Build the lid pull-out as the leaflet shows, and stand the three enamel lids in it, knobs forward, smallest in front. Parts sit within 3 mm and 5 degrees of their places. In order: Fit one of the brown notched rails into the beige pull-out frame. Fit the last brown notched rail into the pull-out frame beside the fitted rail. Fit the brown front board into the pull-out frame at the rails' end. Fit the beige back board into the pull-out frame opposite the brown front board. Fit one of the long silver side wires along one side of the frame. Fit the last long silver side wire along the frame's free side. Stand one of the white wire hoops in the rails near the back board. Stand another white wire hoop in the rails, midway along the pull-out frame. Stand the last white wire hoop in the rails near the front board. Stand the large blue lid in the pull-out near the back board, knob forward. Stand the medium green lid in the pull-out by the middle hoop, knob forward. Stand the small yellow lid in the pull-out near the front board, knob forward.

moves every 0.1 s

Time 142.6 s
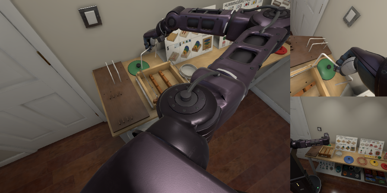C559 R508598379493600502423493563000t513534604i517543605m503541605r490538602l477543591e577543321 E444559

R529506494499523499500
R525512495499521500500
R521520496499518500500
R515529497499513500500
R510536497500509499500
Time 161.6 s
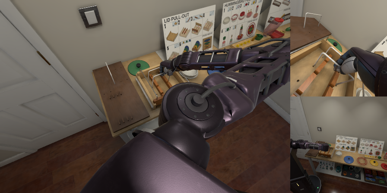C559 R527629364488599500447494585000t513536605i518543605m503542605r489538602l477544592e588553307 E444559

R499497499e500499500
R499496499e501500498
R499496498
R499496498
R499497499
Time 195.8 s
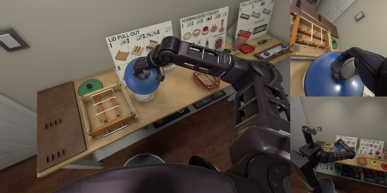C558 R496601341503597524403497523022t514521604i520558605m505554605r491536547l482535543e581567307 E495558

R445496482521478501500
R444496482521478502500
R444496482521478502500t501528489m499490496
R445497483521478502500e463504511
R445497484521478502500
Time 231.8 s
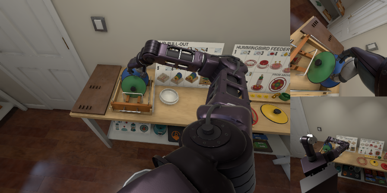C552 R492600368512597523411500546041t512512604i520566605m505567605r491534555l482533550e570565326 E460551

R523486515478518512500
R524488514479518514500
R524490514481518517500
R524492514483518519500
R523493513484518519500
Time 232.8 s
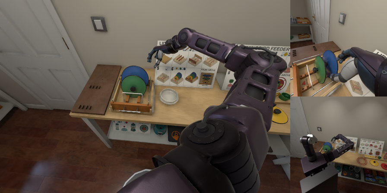C552 R512593379457587475450500586041t512512604i520566605m505567605r491534555l482533550e583555317 E460551

hold
R498500499500500500500
hold
hold
B498497496
B494490489
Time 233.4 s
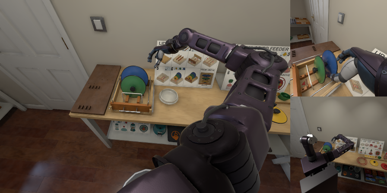C552 R512593379457587475450500586041t512512604i520566605m505567605r491534555l482533550e583555317 E460551

B488481479
B483473469
B478466460
B473459452
B469454446
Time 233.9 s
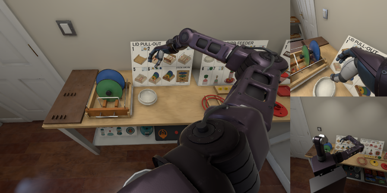C552 R513593379457587475450500586041t512512604i520566605m505567605r491534555l482533550e579554317 E460551

B466450441
B464447437
B463446436
B462445435
B463446436
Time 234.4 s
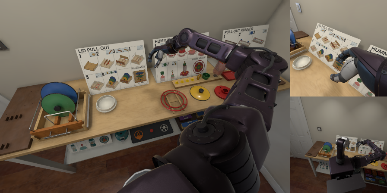C552 R512593379457586475450500586041t512512604i520566605m505567605r491534555l482533550e578555317 E460551

B465449439
B467452442
B471457449
R498499498 B475462455
B480469464
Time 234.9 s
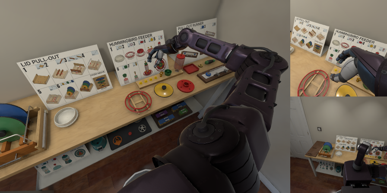C552 R512593379456586475450500586041t512512604i520566605m505567605r491534555l482533550e579554317 E460551

B485476472
B491485483
B496494492
hold
hold
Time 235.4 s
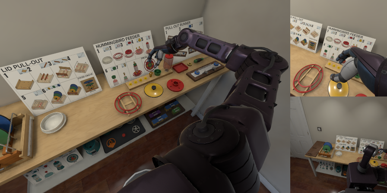C552 R512593379457587475450500586041t512512604i520566605m505567605r491534555l482533550e584554317 E460551

hold
hold
hold
hold
hold
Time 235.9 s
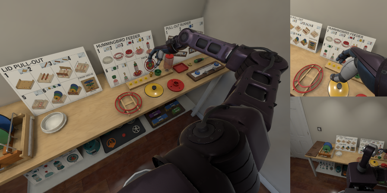C552 R512593379457586475450500586041t512512604i520566605m505567605r491534555l482533550e583554317 E460551

E499500
E490491
E478479
E472474
E479480
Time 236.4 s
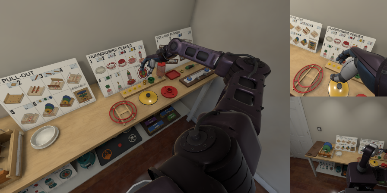C547 R500594379459586471443500582041t512512604i520566605m505567605r491534555l482533550e576556322 E456547

hold
hold
hold
hold
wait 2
R497520498t500498500i500502500m500502500
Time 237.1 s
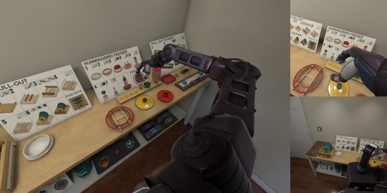C546 R496595378459586471441500581042t512512604i520566605m505567605r491534555l482533550e574556324 E454546

R495540498
R494550498
R495550499
R497549503500499500500
R501548509
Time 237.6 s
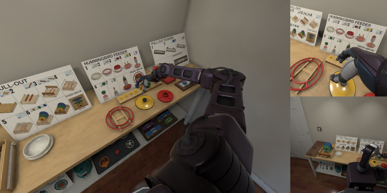C546 R495620379460586469440500580045t512511604i520568605m505569605r491534555l482533550e570564326 E454546

R506544517
R510539523
R510531522
R507522516
R503510508
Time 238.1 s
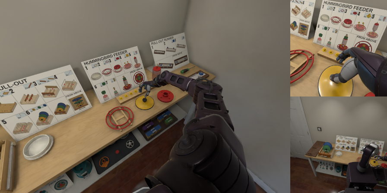C546 R499637388460586469440500580045t512511604i520568605m505569605r491534555l482533550e560578328 E454546

R501503502
hold
hold
hold
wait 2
R504514500501501499500
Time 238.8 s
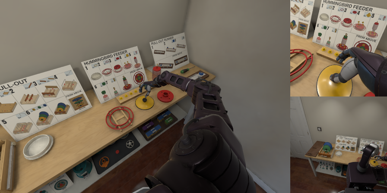C546 R499637389460586470440500580045t512511604i520568605m505569605r491534555l482533550e559579328 E454546

R509529501
R507534501
R503529500
R499519499
R499512498
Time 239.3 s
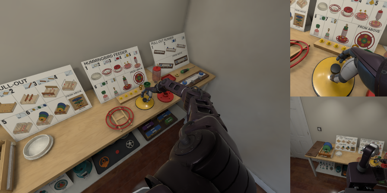C546 R502651390460587470441500580045t512511604i520568605m505569605r491534555l482533550e553588327 E454546

R500505499
hold
hold
hold
Rt500505500i500495500m500496500
hold
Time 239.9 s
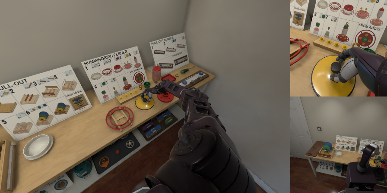C546 R502653390460587471441500581041t512513604i520566605m505567605r491534555l482533550e552589327 E454546

Rt500505500i500495500m500496500
Rt500504500i500495500m500496500
Rt500504500i500495500m500496500
Rt500504500i500495500m500496500
Rt500499500i500495500m500496500
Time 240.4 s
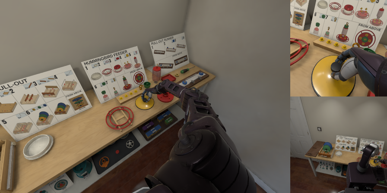C546 R502653390460587471441500581029t512518604i520559605m505560605r491534555l482533550e552589327 E454546

Ri500497500m500496500
Ri500501500m500496501
Ri500501500m500496501
Rm500495500
Rt501509499i500494499m500497498l500500499
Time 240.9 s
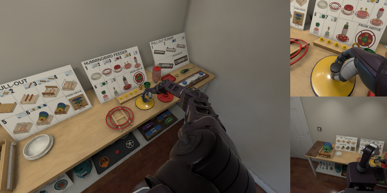C546 R502653390460587471441500581029t512515604i520558606m505555606r491534555l482533550e552589327 E454546

Rt501515497i499492498m500495497r500500498l500500498
R499499498t501515497i499493498
Rt501516496i499492498m500493497r500500498l501500498
Rt502518495i499490497m500492496r500500498l501500498
Rt502520495m500491496r500500498
Rr500500498l500500498
Rt502519495r500500498l500500498
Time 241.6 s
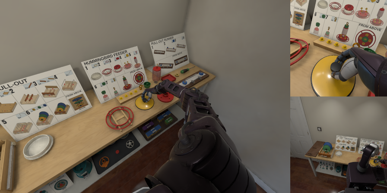C546 R502653390460587470441500580025t512519604i520556605m505555605r492534551l482533546e552589327 E454546

R500495499m500492497r500500498
R500475499
R500452499i498490497r500501498l500501498e526468503
R500438498t503521494i498489497m499492497e529460503
R499437497t504523493i498487496m499491497r500501498e523463502
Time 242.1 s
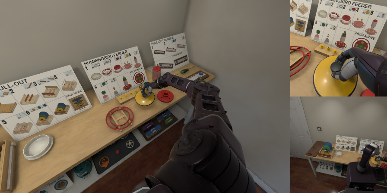C546 R502638390460587471441500581024t511519604i520556605m505554604r492535549l482534544e560578328 E454546

R496439495t504526491i498486495m500490496l500501499e519467500
R490443491502498500500t504527491i498485495r500501499
R476457479507493498500i497484495m500491496
R462470468513487497500
R454480461515484496500
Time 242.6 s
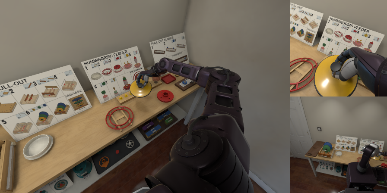C546 R493613383465591476434494575022t511520604i520557605m505553604r492536547l482535543e568565327 E454546

R453484460515484496500
R453486460515485496500
R453486460515485496500
R453486459515485496500
R453486459515485496500
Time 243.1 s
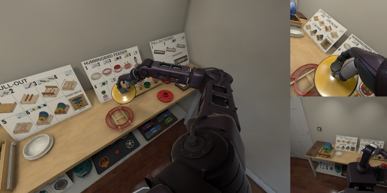C546 R470606363477597494416483551022t511520604i520557605m505553604r492536547l482535543e562568330 E454546

R453486459515485496500
R453487459515485496500e464511512
R454487459516485496500
R454488459516484496500
R454491459516484497500
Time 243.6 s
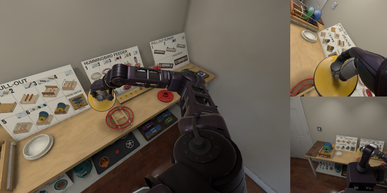C546 R447600343483597516404479521022t512520604i520557605m505553604r492536547l482535543e542574335 E454546

R454495459516485498500t505527490i498483494
R454498458516485499500
R454500458516485499500
R454501458517484500500
R455501458517485500500
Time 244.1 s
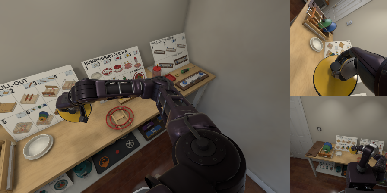C546 R423599323478590538403481489022t513520604i520557605m505553604r492536547l482535543e516579334 E454546

R455501458516485500500e449500487
R455502458516485499500
R455502458516484499500m500492497
R455502458516484499500
R455501459517484500500
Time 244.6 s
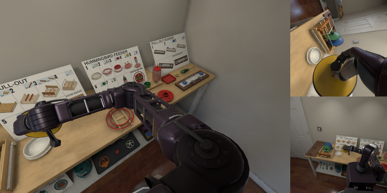C546 R400600303466577554410490458022t513520604i520557605m505554605r492536547l482535543e490579325 E454546

R457501460516485500500
R464502467513488500500
R474501475509491500500
R487500487505495500500
hold
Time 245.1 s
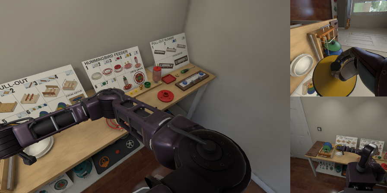C546 R384600289456565561419501441022t513520604i520557605m505554605r492536547l482535543e475576315 E454546

R501499500
R501499500500500501500
hold
hold
B501503500
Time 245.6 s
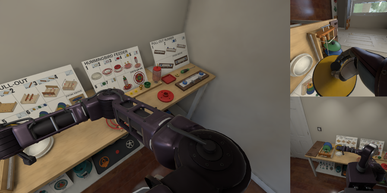C546 R383600289455565561419500441022t513520604i520557605m505554605r492536547l482535543e475576315 E454546

B502512500
B504525500
Rt503526491 B506537500
R496500495501500499500 B509548500
B510556500
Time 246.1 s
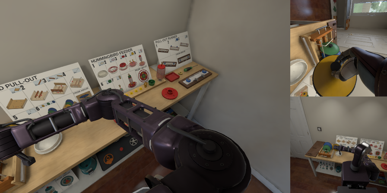C546 R383600289455565561419500441022t513520604i520557605m505554605r492536547l482535543e474576314 E454546

B511562500
B511565500
B511564500
B510560500
B510554500
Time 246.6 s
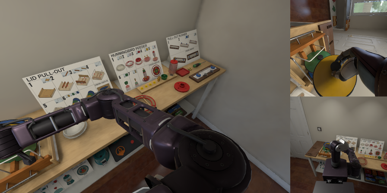C546 R383600289456565562419501441022t512520604i520557605m505554605r492536547l482535543e476576315 E454546

B508544500
B506533500
B503522499
hold
hold
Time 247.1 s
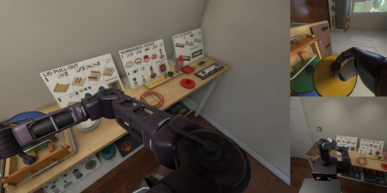C546 R384600289456565562419501441022t512520604i520557605m505554605r492536547l482535543e477576315 E454546

hold
hold
hold
hold
hold
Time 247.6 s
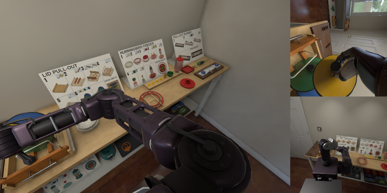C546 R383600289456565562419501441022t512520604i520557605m505554605r492536547l482535543e475576315 E454546

hold
hold
E509500
E532500
E564501
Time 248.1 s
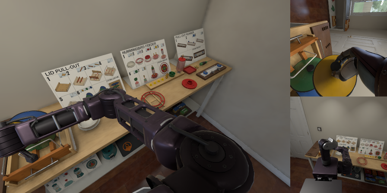C546 R385600294458565563417501444022t512520604i520557605m505554605r492536547l482535543e478576315 E456546

E598502
E625503
Rt503526490i497482493m500493497 E640503
E641503
E629503
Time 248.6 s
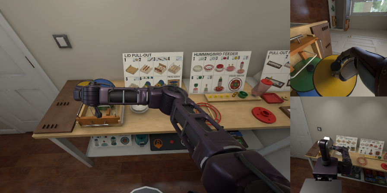C547 R445600350502565576400501503022t512520604i520557605m505554605r492536547l482535543e533576314 E492546

E603502
E568502
hold
hold
hold
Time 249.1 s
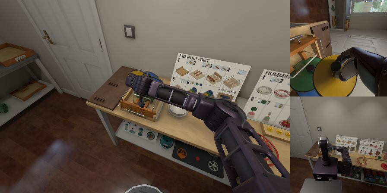C547 R492600364530565570408501539022t512521604i519557605m505554605r492536547l482535543e561576298 E513547

hold
hold
hold
R500515499499502500500
R500531500497503501500
R500540500496504502500
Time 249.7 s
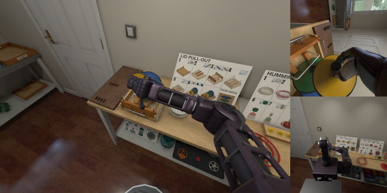C547 R493606364531567568409501541022t512521604i519557605m505554605r492536547l482535543e561579297 E514547

R500540501496504502500
R500541500
R501539500
R501532500
R500523500
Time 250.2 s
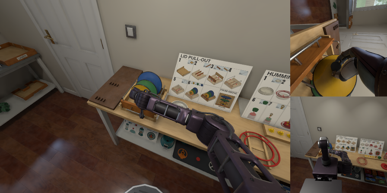C547 R494626365533570564410501545022t512521604i519557605m505554605r492536547l482535543e558590293 E514547

R499511499
R499503499
R499499499
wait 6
R500499499
hold
hold
R499499498
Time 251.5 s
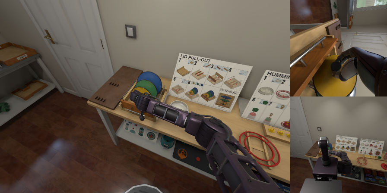C547 R494629365532570564410501544022t512521604i519557605m505554605r492536547l482535543e557591292 E514547

hold
hold
R499500499
R499500499499500500500
R499501499
R499502499
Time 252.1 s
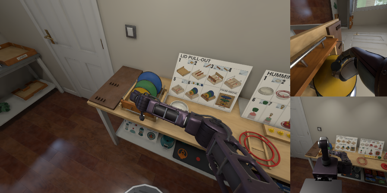C547 R494630365532570563410501544022t512521604i519557605m505554605r492536547l482535543e557591292 E514547

R499503499
R499504499t502525491m500493498
R499504500499500500500
R499504500498500501500
R500503500497500501500
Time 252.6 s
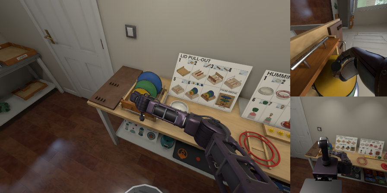C547 R494632365532571562410502545022t510521604i519557605m505555606r492536547l482535543e556592292 E514547

R500504500495500502500
R500503501495500502500
R500503501495500502500t505525491m500492497
R500502501
R500501500498500501500
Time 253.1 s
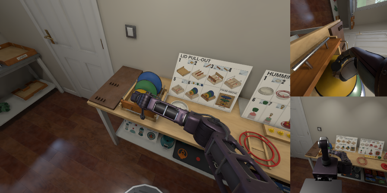C547 R494634366530577556410502544022t511521604i519557605m504554606r492536547l482535543e556591293 E514547

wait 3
Rt503516496i499488497m500495498
Rt500503500i500498500m500499500
Rt500498500i500502500m500502500
Rt500497500i499504500m500504500
Rt501493500i499508500m500510500r500500501l500500501
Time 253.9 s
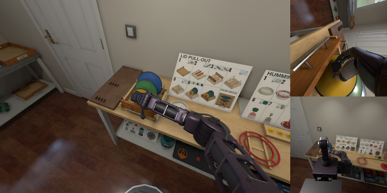C547 R495635366530578556410502544027t510519604i520561605m504557606r492536547l482535543e556591293 E514547

Rt501492500i500510500m501513499r500499504l501498502
Rt502495500i500506500m501511499r500499503l500498504
Ri501500500m501503499r500499505l500499503
Rm500499500r500499504
Rm500497500r500499504l500500501
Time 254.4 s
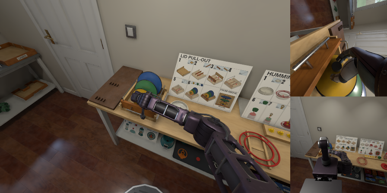C547 R495635366530578555410502544043t512512604i520567605m505568605r492534553l482533547e556591293 E514547

Ri500499500r500500502l500500501
Rl500500501
Rr500500501l501500501
R499499499l501500501
R496486493l500500501e504492504
R492468486l500500502
R490456483
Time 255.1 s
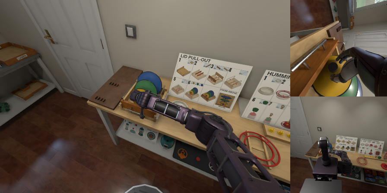C547 R493629363530578556410502544042t512512604i520566605m505566605r492534556l482533549e558588294 E514547

R490453483500500499500
R492451486
R494451488
R495451490
R495452490e502463510
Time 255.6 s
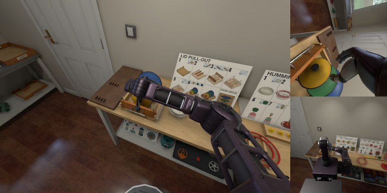C547 R490604357530577556410503544042t512512604i520566605m505566605r492534556l482533550e559577298 E514547

R495459491e503456510
R497468493e503461507
R498482496e502478503
Re501490501
hold
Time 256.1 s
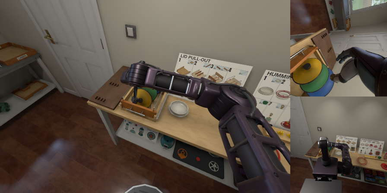C547 R489591354530577556410503544042t512512604i520566605m505566605r492534556l482533550e560562301 E514547

hold
hold
hold
hold
hold
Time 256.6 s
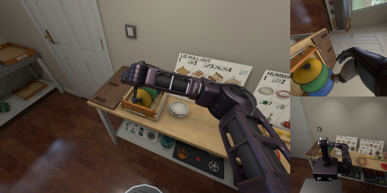C547 R489591354530577556410503544042t512512604i520566605m505566605r492534556l482533550e560562301 E514547

hold
hold
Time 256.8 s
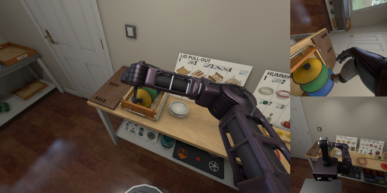C547 R489591354530577556410503544042t512512604i520566605m505566605r492534556l482533550e560562301 E514547

hold
R499499499
done
